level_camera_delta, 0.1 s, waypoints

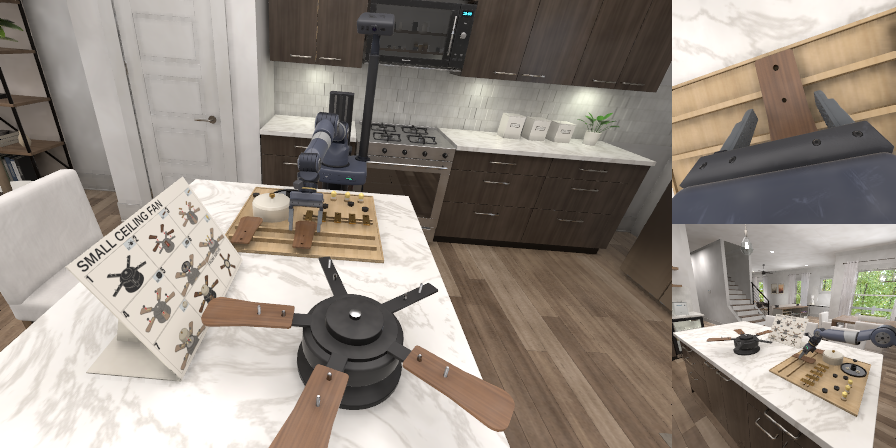R -66 561 998, -1 87 -49, -100 1 3, 84. Base. Camera 614, 3 47 88, 100 -7 0

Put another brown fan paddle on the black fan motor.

R498506496500502500500 B500500500
